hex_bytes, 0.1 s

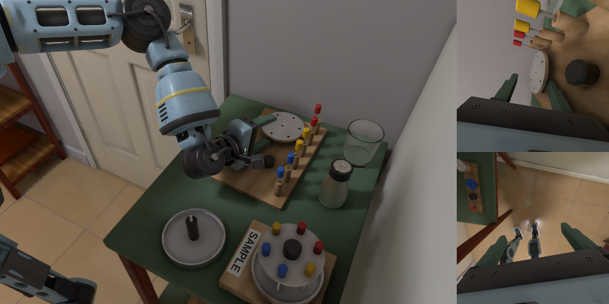R -198 708 75, 0 100 0, -10 0 -99, 110. L 89 569 611, 71 22 67, -15 98 -15, 60. Base. Camera 1474, -1 73 69, 100 1 0

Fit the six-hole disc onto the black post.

8008008008008008000007FC7FD8317F37FD80473F800800800
